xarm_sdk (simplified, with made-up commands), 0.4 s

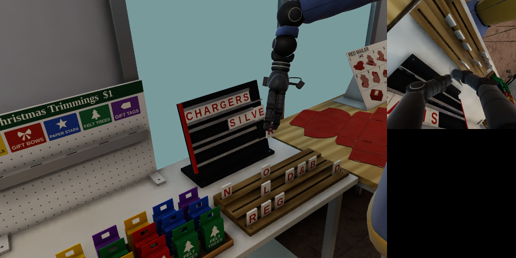R 627 -317 168, -8 37 -93, -56 75 35, 22, tips 0 -9 176, 15 9 176, -15 62 178. Camera 78 490 627, 69 -58 -43, -67 -74 -9
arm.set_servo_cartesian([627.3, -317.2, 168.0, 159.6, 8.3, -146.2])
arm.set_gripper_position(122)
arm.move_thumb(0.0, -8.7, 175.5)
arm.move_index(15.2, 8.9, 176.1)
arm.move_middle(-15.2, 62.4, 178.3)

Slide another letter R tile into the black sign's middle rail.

arm.set_servo_cartesian([656.9, -413.5, 184.9, 155.8, 7.2, -147.6])
arm.set_gripper_position(38)
arm.move_thumb(0.0, -1.9, 173.2)
arm.move_index(15.2, -6.1, 169.1)
arm.move_middle(-15.2, 62.1, 178.4)
